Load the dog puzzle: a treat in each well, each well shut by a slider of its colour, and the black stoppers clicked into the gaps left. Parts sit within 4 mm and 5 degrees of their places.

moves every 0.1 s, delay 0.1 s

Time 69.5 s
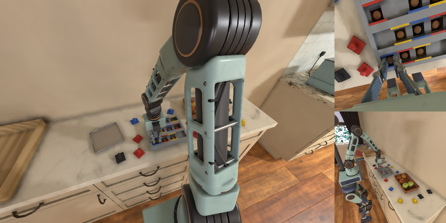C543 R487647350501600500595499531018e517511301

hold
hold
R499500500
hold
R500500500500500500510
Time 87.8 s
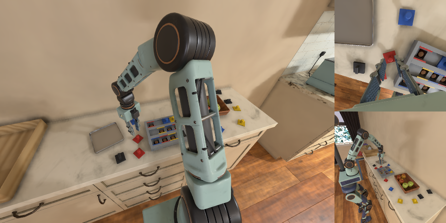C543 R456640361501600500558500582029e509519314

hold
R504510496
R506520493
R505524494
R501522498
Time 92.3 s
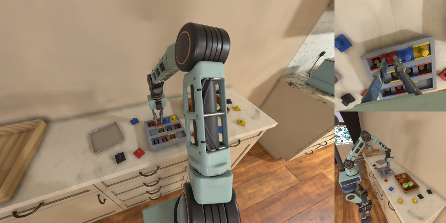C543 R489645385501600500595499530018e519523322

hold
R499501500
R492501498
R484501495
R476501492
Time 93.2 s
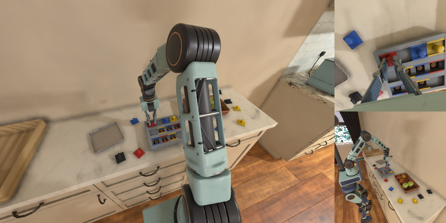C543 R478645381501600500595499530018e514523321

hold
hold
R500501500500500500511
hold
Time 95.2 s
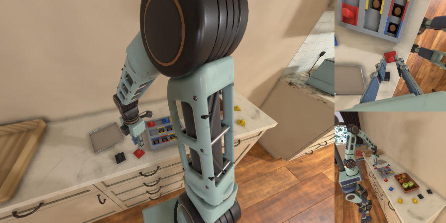C543 R465640338501600500575500434029e508509292

R500500500500500500500
hold
R500500500
R498505498
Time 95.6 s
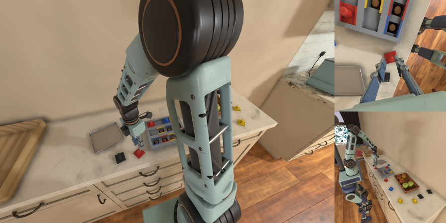C543 R465640338501600500575500434029e508509292

R495515494
R494522494
R496524497
R499519500
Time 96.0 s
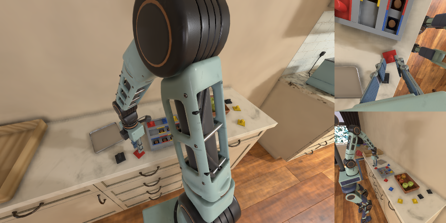C543 R464647336501600500575499434029e503511297

R501510500
R501503500500500500480
R500501500
hold
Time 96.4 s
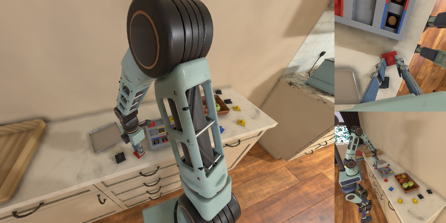C543 R464651336501600500576499435028e502512298

hold
hold
hold
R500493500
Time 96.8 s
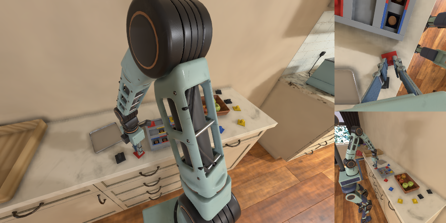C543 R464651336501600500576499435018e502512298

R500481500
R504469507501493501500
R513460520502480501500
R521464533503468501500
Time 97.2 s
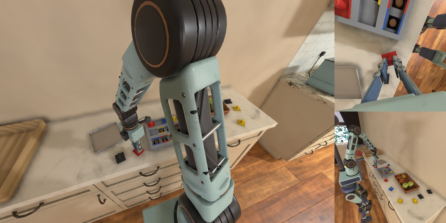C543 R465642338500600502581501441018e509508292

R526479541503459502500
R528490545503455502500
R528494544504457503500e519504518
R523498536503464503500
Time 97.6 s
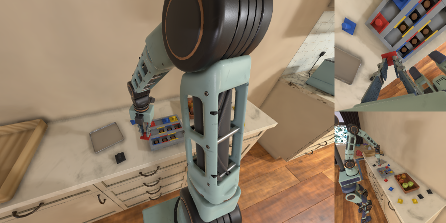C543 R476633356495600504600506498018e517508295

R517506524502475502500
R509510514502485501500
R503509506
R500505501
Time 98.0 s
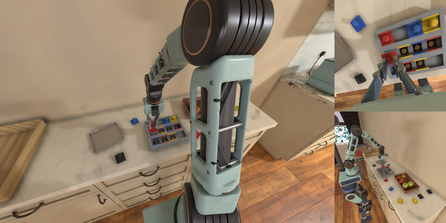C543 R483635365490599504595508531018e521511302

R499502499500500500500
hold
R500500500
hold
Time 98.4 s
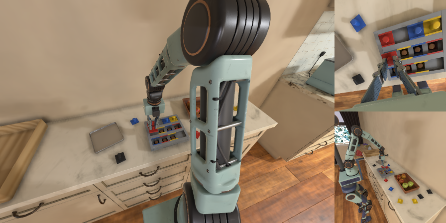C543 R482636365490599504595508531018e520511302

R500503500
R500508500
R500512500
R500512500
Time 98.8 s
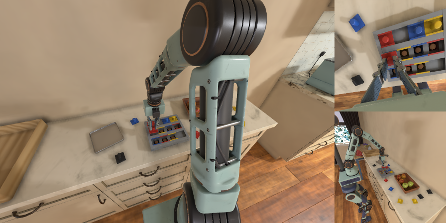C543 R482639365490599504595508531018e520512304

R501510499
R501506499
R501503499499500499500
R500503501495500498500
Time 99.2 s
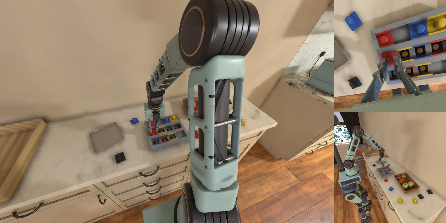C543 R483642365490599504595508531018e520512306

R500503502494500497500
R500504502497500497500
R499504500501500496500
R498506499502500494500
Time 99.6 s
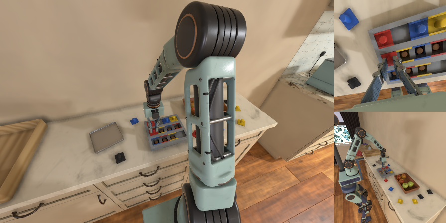C543 R483643365495600498595506530018e518515310

R498506500502500495500
R499503500501500497500
hold
hold
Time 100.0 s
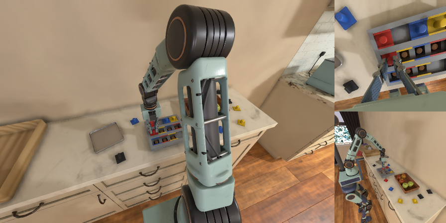C543 R482645365501600500595499531018e514515310

R507501502
R515501505
R526501508
R533501510
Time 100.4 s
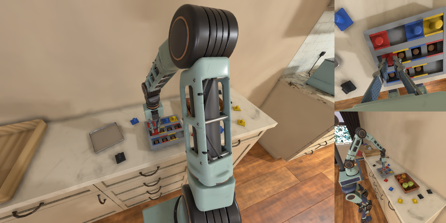C543 R488645367501600500595499531018e517515310

R537501512
R538501513
R539501513
R539501512
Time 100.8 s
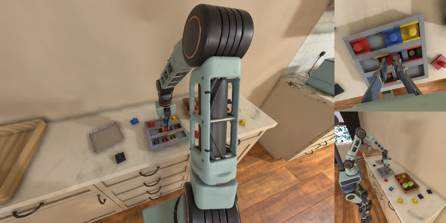C543 R504645372500600500595500531018e523515311

R537501511
R532501510
R522501507
R512501504
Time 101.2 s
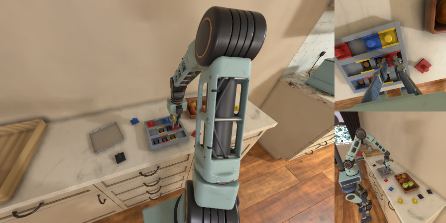C543 R516645376500600500595500530018e528516312

hold
hold
hold
R501501500500500500511
hold
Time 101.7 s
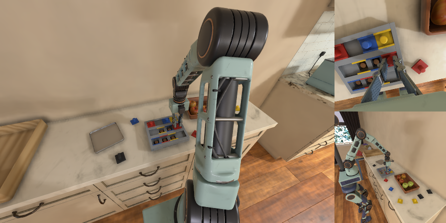C543 R518645377501600500595499531018e529516313

hold
hold
hold
hold
R499494500
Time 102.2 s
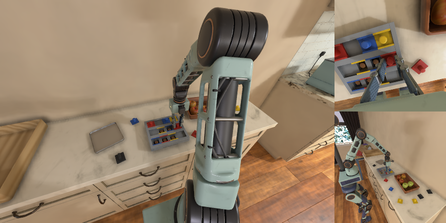C543 R518645377501600500595499531029e529516313

R499484500
R493479502500499500500
R480482506500498500500
R464488510500496500500
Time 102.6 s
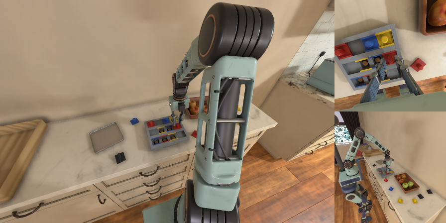C543 R516639377501600500595499531029e527514310

R451495513500495500500
R444499516500494500500
R440500517500493500500
R439500516500493500500
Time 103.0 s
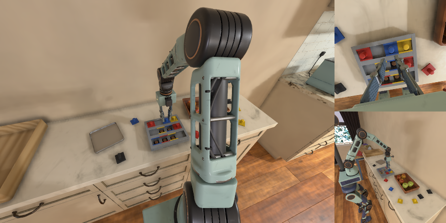C543 R498636383501600500593499538029e522517314

R441500516500493500500e478519521
R441499516500493501500
R440499517501493501500
R442500515501494501500
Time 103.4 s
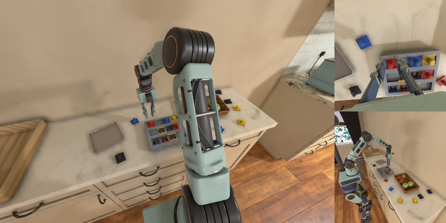C543 R472636390501600499588499547029e511526324

R448500514501494500500
R458503512501495500500
R470508508500497501500
R484511505500498501500
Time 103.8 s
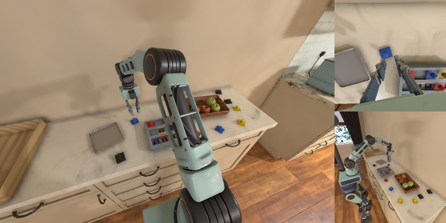C543 R449636396502600500584499555029e498537331

R494509502
R499506501
hold
R501501500
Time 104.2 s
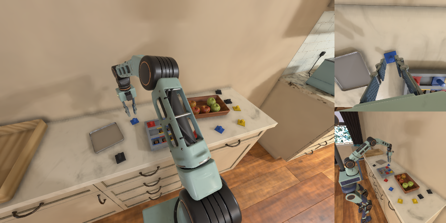C543 R444640397501600500583499556029e495542333

hold
hold
R503509495
R506519491
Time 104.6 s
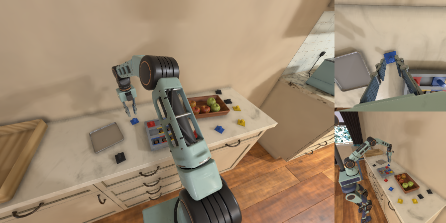C543 R445641397501600500583499556029e496541332

R505524493501501500500
R501523498
R500516499500500500500
R500507500500500500480
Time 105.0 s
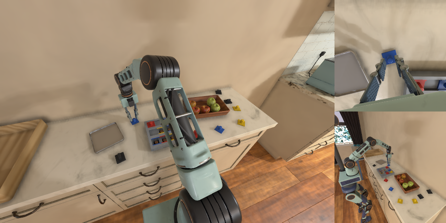C543 R446649395501600501583499556029e495542333

hold
hold
hold
R500500500
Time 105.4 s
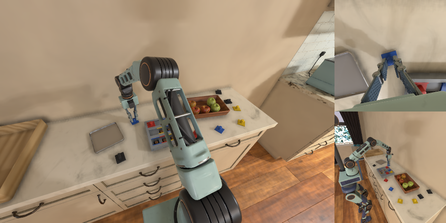C543 R446651395501600501583499556019e495542333

hold
R500499500
R501490500
R503478498
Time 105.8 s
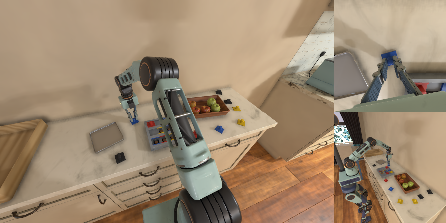C543 R446651395501600501583499556018e495542333

R512466490500502501500
R523460481499505502500
R535467471500508503500
R543480465500510504500
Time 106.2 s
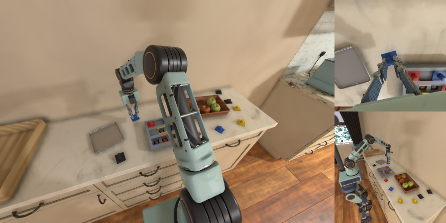C543 R453636389498600502586501551018e504527323

R546490462499510504500
R547494461499510504500
R543497465500510503500
R536499471500508502500
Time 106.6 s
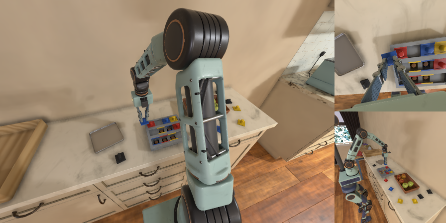C543 R471632375492600503592506539018e515515310

R525506481499505501500
R514511490499503501500
R505511496
R501507498
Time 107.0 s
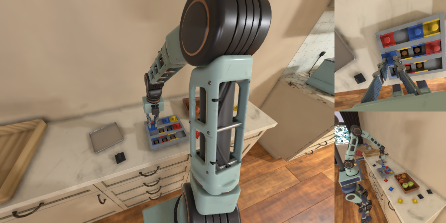C543 R482634365490599504595509531018e520510301

R500503500
hold
hold
hold
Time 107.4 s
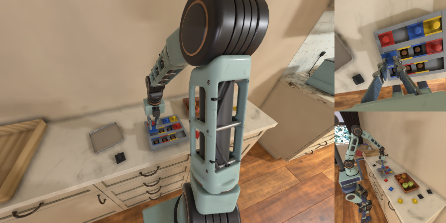C543 R482636365490599504595509531018e520511302

R500506500
R500512500500501500500
R500513500
R500510499
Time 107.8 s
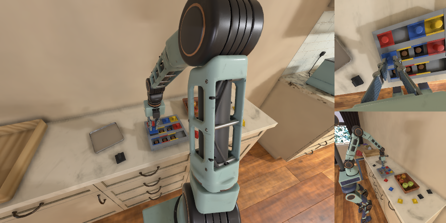C543 R482639365490599504595509530018e520511303

R501507498
R501504498
R500503500497500499500
R500503502494500497500e500508515
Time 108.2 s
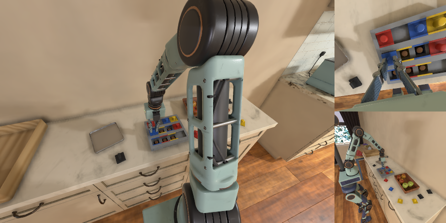C543 R483642365490600502595509530018e519513306

R500504502495500496500
R500504501499500496500
R498505500502500495500
R498506500503500494500
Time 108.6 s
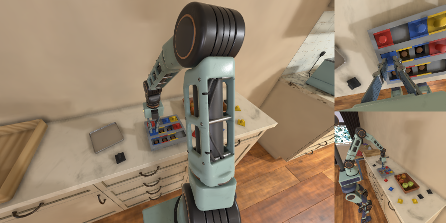C543 R483644365496600498595504530018e518515310

R499504500
R499502499
hold
hold
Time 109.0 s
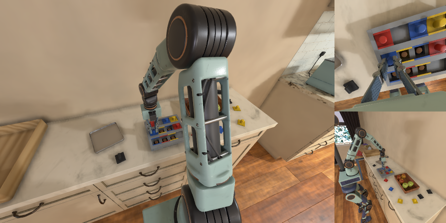C543 R482645365501600501595499530018e515515310

R506501502
R513501504
R523501507
R530501509
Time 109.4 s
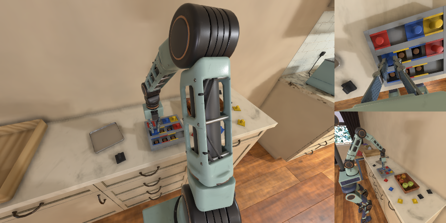C543 R486645366500600500595499530018e516515310

R533501511
R535501511
R532501510
R526501509
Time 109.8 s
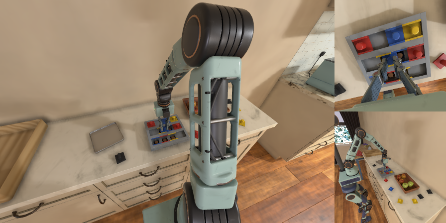C543 R501645371500600500595500530018e523515311

R517501506
R509501503
R504501501
hold
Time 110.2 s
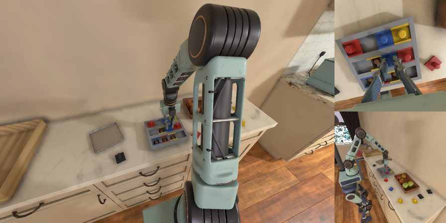C543 R506645373500600500595500530018e524515311

hold
hold
R500501500500500500511
hold
hold
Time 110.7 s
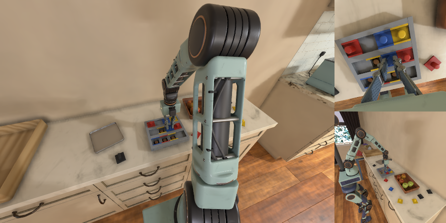C543 R506645373501600500595499530020e524515311

hold
hold
hold
R500495500
R500486500
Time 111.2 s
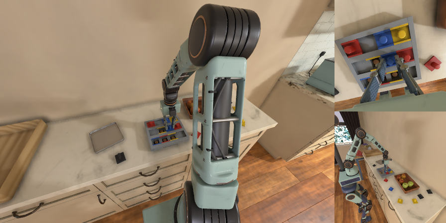C543 R506644373500600500595499530029e524515310

R500474500
R500464500
R500464500
R500473500
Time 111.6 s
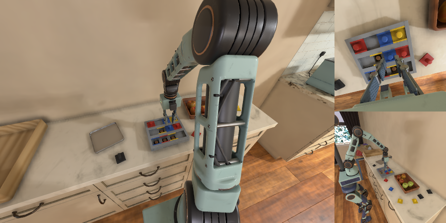C543 R506633373500600501595499530029e525512305

R500485500
R500494500
hold
hold
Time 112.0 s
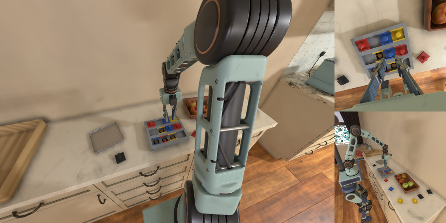C543 R506627373500600500595500530029e525510301

hold
B500498500
B500494500
B500490500
B500486500
B500482500
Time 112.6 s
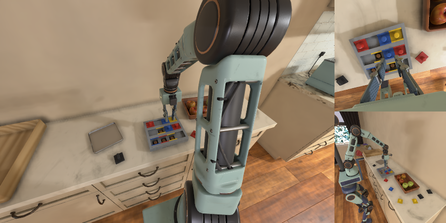C543 R506627373501600500595499530029e525510301

B500478500
B500475500
B501472500
B501469500
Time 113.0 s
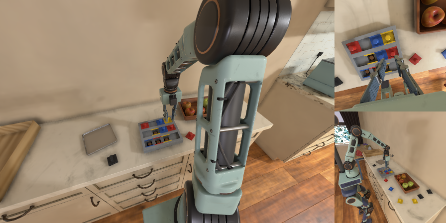C543 R506627373501600500595499530029e526510301

B500468499
B500465499
B501464500
B501463500
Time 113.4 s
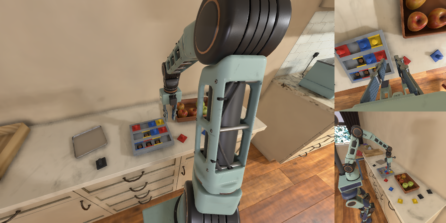C543 R506627373501600500595499530029e525510301

B500462500
B500462500
R500500500 B501462500
B501463500
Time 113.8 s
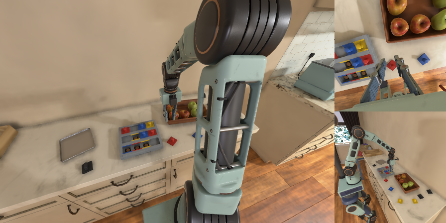C543 R506627373500600500595499530029e525510301

B500464500
B500466499
B500468499
B501470500
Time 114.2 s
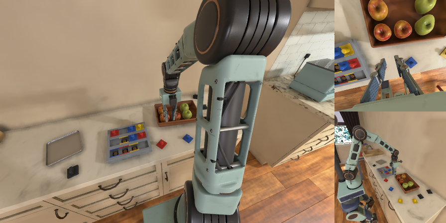C543 R506627373500600500595500530029e524510301

B501473500
B500477500
B500480500
B500483500
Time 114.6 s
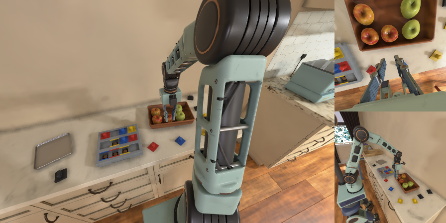C543 R506627373500600500595500530029e525510301

B500487500
B500491500
hold
hold
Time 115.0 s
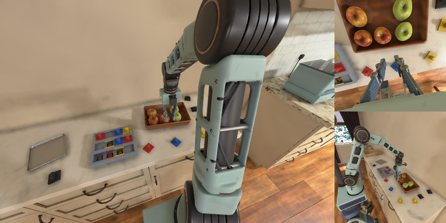C543 R506627373500600500595500530029e525510301

hold
hold
hold
R510501506500502500500
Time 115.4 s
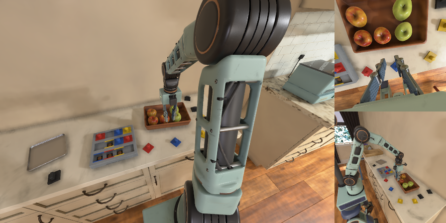C543 R506627373500600500595500530029e525510301

R522501513500504500500
R538502522500507500500
R549503528500509500500
R556504532500511500500
